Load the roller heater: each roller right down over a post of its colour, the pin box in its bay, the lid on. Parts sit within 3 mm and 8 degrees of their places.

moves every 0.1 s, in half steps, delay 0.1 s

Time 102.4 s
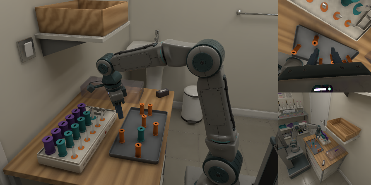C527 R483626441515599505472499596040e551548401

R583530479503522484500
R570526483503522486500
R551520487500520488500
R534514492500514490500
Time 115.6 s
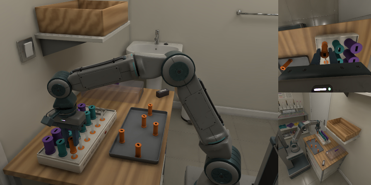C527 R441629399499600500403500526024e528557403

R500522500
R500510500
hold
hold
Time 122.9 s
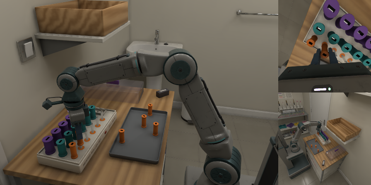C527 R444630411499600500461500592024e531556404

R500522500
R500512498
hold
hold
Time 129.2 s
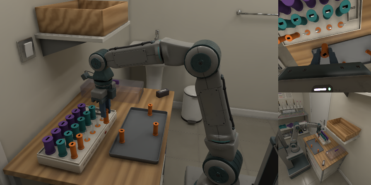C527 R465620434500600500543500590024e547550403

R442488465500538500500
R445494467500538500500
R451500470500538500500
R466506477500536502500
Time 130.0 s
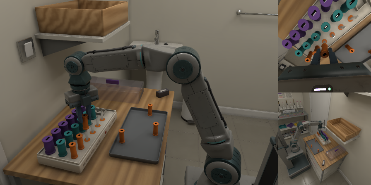C527 R448620423500600500580500559024e533555403

hold
hold
R500504500
R500508500
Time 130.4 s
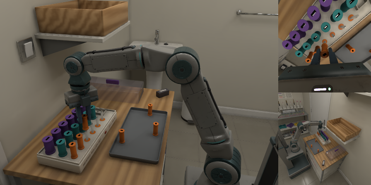C527 R448620423499600500581501559024e533555403

R500514500502500500500
R502520500
R502530500
R500538500
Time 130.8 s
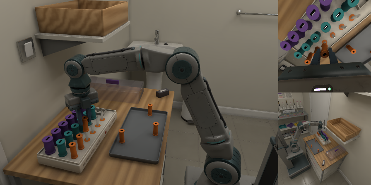C527 R448623423499600500581500559024e533555403

R500542500
R500542500
R500534500
R500522500
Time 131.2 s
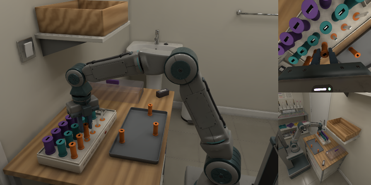C527 R448631423499600500581500559024e532556404

R500510500
hold
hold
R500502500500500500510
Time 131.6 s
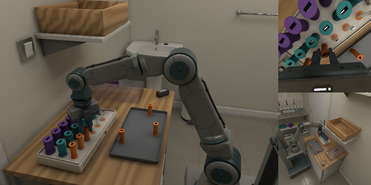C527 R448634423499600500581500559024e532556404

R500498500500500500509
R500478500
R502454500
R506430501
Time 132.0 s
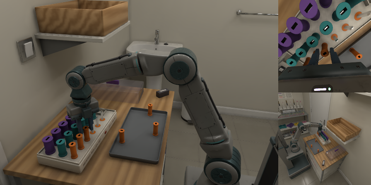C527 R448631423499600500581500559033e532556404

R513422505
R541448512500506500500
R570488519500510500500
R583520522500514500500
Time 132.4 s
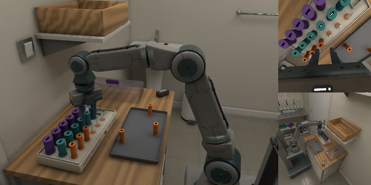C527 R454619425499600500582500557033e537553402

R582534519500516500500
R579544521500516500500
R576546520498516500500
R568542517498516498500
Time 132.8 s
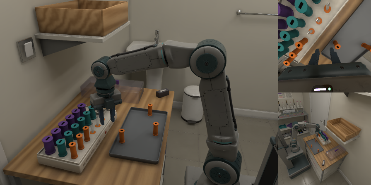C527 R471627429499600500588501547033e550548399

R556536515500516498500
R541528512500514500500
R527522507500510500500
R514512503500506500500
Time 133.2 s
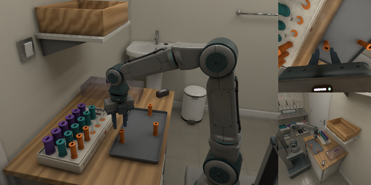C527 R481634432499600500593501537033e557546397

hold
hold
hold
hold
R498512500
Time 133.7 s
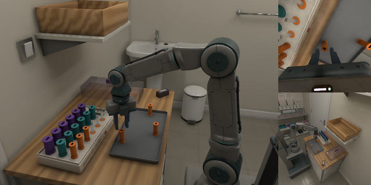C527 R482635432499600500593501536033e557546396

R498524502
R498536502
R500540500
R502534498
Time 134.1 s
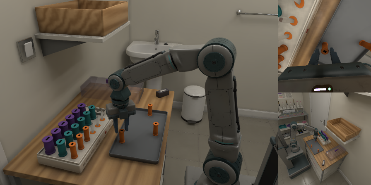C527 R482641432499600500593501536033e556547397

R500520500
R500508500
hold
hold
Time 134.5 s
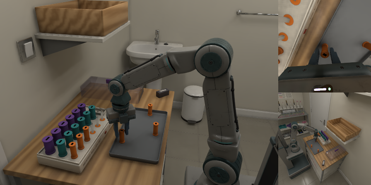C527 R482644432499600500593501536033e554547398

R500500500500500500487
hold
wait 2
R500496500500500500494
R500478500
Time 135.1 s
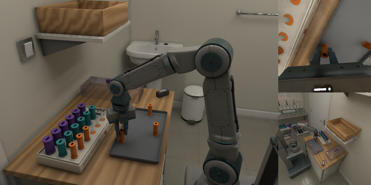C527 R482644432499600500593501536024e554547398

R498456502
R481438503
R463432503500498500500
R463448503500488498500
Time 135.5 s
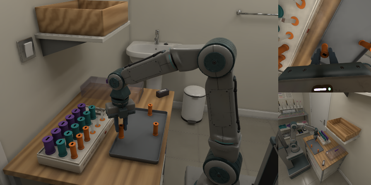C527 R481636433499600500593501536024e556547397

R473470503500478498500
R479484502500470500500
R479486502500464502500
R477486504500462502500
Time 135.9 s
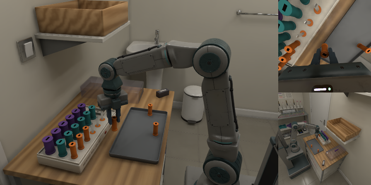C527 R474628433500600500587500549024e552547399

R477488504500462500500
R477488502500462500500
R477486502500462500500
R479486502500462500500
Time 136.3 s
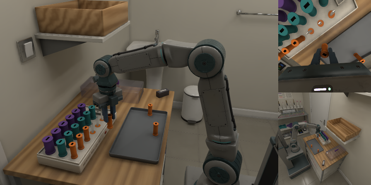C527 R469626433499600500570501571024e549548400

R477488502500462500500
R477488502500462500500
R477488502500462500500
R477488502500462500500
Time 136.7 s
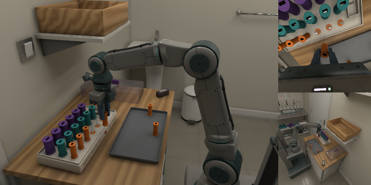C527 R465623434500600500548500588024e546550402

R477488502500462500500
R477490504500462500500
R475490503500460500500
R475488501500460502500
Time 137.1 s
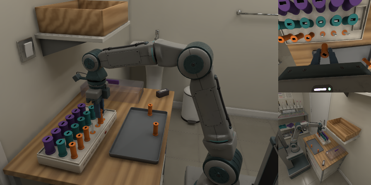C527 R460620434500600500522500598024e542551405

R475492501500462502500
R475494503500462500500e482510519
R475496503500462500500e482512521
R479500504500462500500
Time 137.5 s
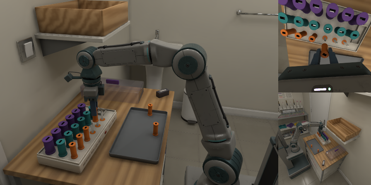C527 R455618435499600500493500600024e538553408

R484506501500462500500
R490508500502468500500
R496508499500476500500
R500504500500486500500
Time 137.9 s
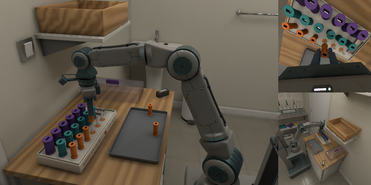C527 R451619435500600500467500594024e536555410

hold
hold
R500500500
hold
R500504500
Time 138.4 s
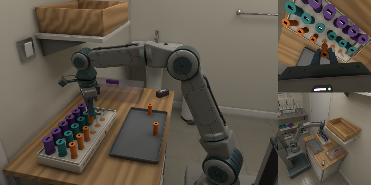C527 R451620435500600500461500592024e535556411

R500508500
R500514500
R502522500
R502532500
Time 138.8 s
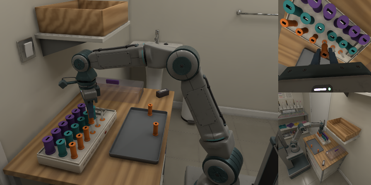C527 R451622435500600500461500592024e535556411

R500538500
R500542500
R500540500
R500532500
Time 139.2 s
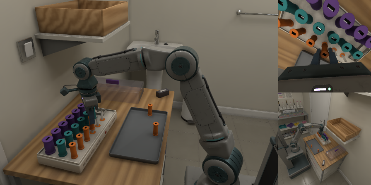C527 R451630435500600500461500592024e535556411

R500522500
R500510500
hold
hold
R500502500500500500510
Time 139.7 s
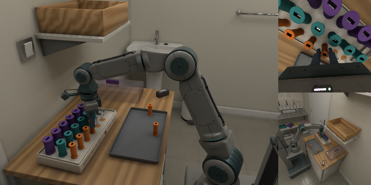C527 R451634435499600500461500592024e534557412

R500498500500500500509
R500478500
R504456501
R525448507
